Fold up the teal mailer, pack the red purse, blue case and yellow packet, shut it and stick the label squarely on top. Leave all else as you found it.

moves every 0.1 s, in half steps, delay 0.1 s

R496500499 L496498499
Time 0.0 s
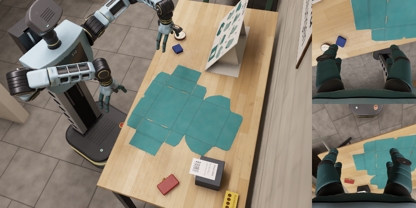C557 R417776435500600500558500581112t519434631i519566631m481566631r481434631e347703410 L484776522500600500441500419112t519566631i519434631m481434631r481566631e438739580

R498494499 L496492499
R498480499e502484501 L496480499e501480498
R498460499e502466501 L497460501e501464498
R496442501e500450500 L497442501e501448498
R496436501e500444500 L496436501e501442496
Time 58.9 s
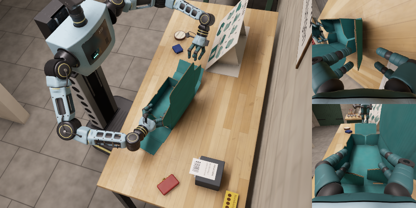C557 R467808433551521583585499448070t519457629i519543629m481544629r481457629e365786402 L519809512464574444541567562047t519532616i519468615m481468615r481532615e477758585

L488568475
L469538449
Rm500505500 L455498427503500499500
L446468418505500498500
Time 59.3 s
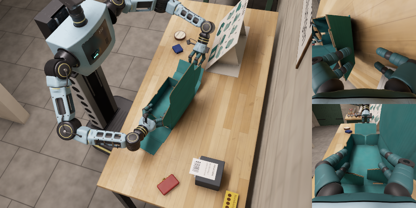C557 R467808433551521583585499448070t519457629i519543629m481544629r481457629e365786402 L516817506464574443541567562047t519532616i519468615m481468615r481532615e477762583

L445454415e509486493
L445454415503500497500
L447462416503500497500
L448470418
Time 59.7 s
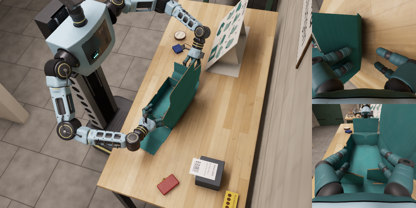C557 R467808433551521583585499448070t519457629i519543629m481544629r481457629e365786402 L508811494465576445542565563047t519532616i519468615m481468615r481532615e478760581

L450484424503500497500
L453498429505500498500
L460518438505500498500
Rm500505499 L467534448506500496500r500499500
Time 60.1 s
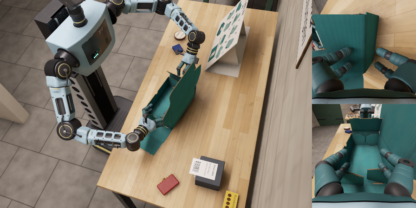C557 R467808433551521583585499448070t519457629i519543629m481543629r481457629e365786402 L500809481466578447543563565047t519532616i519469615m481468615r481532615e480761575

L476548464511500493500
L485556476518500489500t500497498i500502498m500502498r500497498
Rm500505500 L492560487524500485500t500498499i500503499m500504499r500496499e507502468
Rr500501500 L496562492528500480500t500496499i500506498m500506498r500494498e510496465
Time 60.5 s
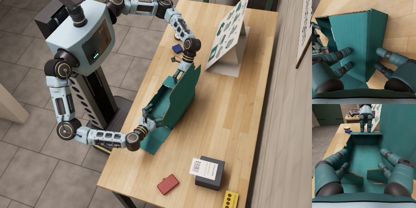C557 R467808433551521583585499448070t519457629i519543629m481543629r481457629e365786402 L497817476470583454545555570044t519530614i519470614m481470614r481530614e480763570

L498558495533498478500
L499552497538498475500t500497498i500505498m500505498r500496498
L502542501538498475500
L503532503536500476500t500497498i500504498m500504498r500497498
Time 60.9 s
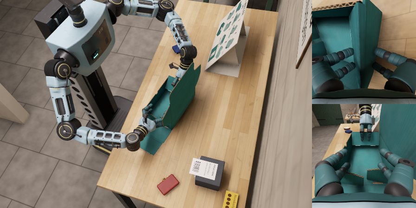C557 R467808433551521583585499448070t519457629i519543629m481543629r481457629e365786402 L497826476481594471551535579036t519527613i519475612m481475612r481525613e482762564

L506524506531500479500t500497498i500504498m500504498r500496497
L506518508527500482500t500497498i500505498m500505498r500495497
L506512508521500488500t500496496i500505496m500505496r500495496
L504508506t500495495i500507495m500507495r500494495
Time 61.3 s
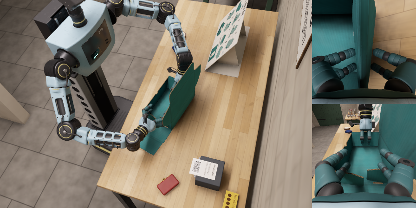C557 R467808433551521583585499448070t519457629i519543629m481543629r481457629e365786402 L497829477490598484554518582030t519524611i519478610m481478610r481521610e483761558

Rr500499500 L505506504505500498500t500492495i500510494m500510494r500491494
Rm500506500
Li500509496m500509496r500493496
L501500503500500500500i500508496m500508496r500493497
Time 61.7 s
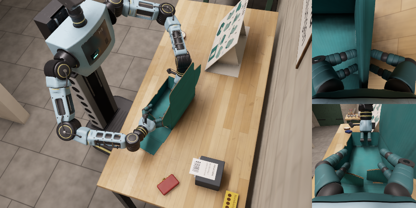C557 R467808433551521583585499448070t519457629i519543629m481543629r481457629e365786402 L498830478493599488554514583019t519517607i519482607m481482607r481517607e483761557

Lt500497498i500508495m500508495
Rr500500501 Li500508495m500508495r500493496
Lt500496498i500508495m500509495
Lt500496497i500509494m500509494r500493495
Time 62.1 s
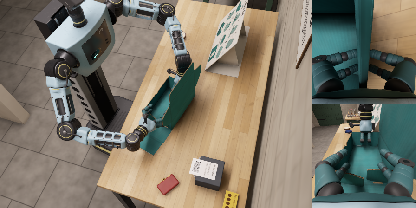C557 R467808433551521583585499448070t519457629i519543629m481543629r481457629e365786402 L498830478493599489554513583017t519516607i519484607m481484607r481516606e483761557

Lm500509494r500492495
Lt500496497i500509494
Li500509493m500509493
Rm500507500 L501498503501500498500t500496497i500509493m500510493r500492496
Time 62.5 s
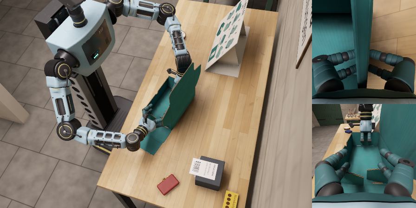C557 R467808433551521583585499448070t519457629i519543629m481543629r481457630e365786402 L498830478493599489554513583014t519515606i519485607m481485607r481515606e483761557

L502498505505500498500i500508494m500508494r500493496
Rr500500499 L504498508508500494500t500499499i500503498m500503498r500498499
L504500508509500493500t500502500i500499500m500499500r500502500
L504506508511500491500t500504500i500497500m500496500r500504500
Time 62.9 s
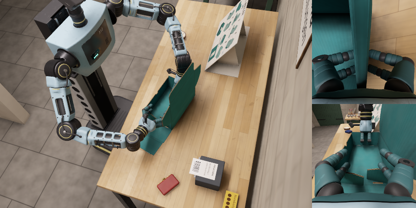C557 R467808433551521583585499448070t519457629i519543629m481543629r481457629e365786402 L498830479495600492554509584015t519515606i519484608m481484608r481515606e483760556

L504512508516500491500t500506500i500495499m500495499r500506500
L504512506513500492500t500506501i500494500m500494500r500507502
Lt500504501i500494501m500494501
L502506501t500503502i500494502m500495502r500504503
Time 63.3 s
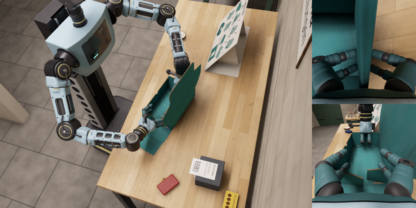C557 R467808433551521583585499448070t519457629i519543629m481543630r481458629e365786402 L499831480500600499554501584027t519522607i519478607m481478607r481520607e483760553

Rr500499501 Lt500497502i500497502r500497502
Lt500496501i500500501m500500501
Lt500495500
Rm500506499r500499500 Lt500495500r500495500
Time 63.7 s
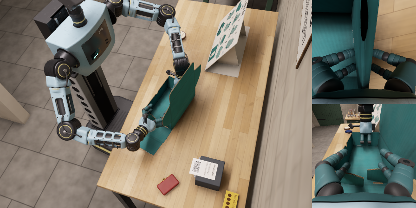C557 R467808433551521583585499448070t519457629i519543629m481543630r481457629e365786402 L499831480500600500554500584028t519520609i519475609m481475609r481519609e483760553

Lt500495500r500495500
Lt500495500r500495500
Lt500495500r500495500
Rm500506500 Lt500495500r500495500
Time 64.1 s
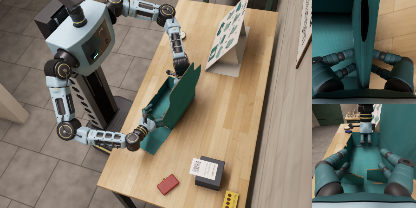C557 R467808433551521583585499448070t519457629i519543629m481543629r481457629e365786402 L499831480500600500554500584022t519514609i519475609m481475609r481514609e483760553

Rr500498500 Lt500495500r500495500
Lt500500499r500495500
Lt500495495i500510495m500510495r500493494
Lt500489490i500520487m500520487r500485486
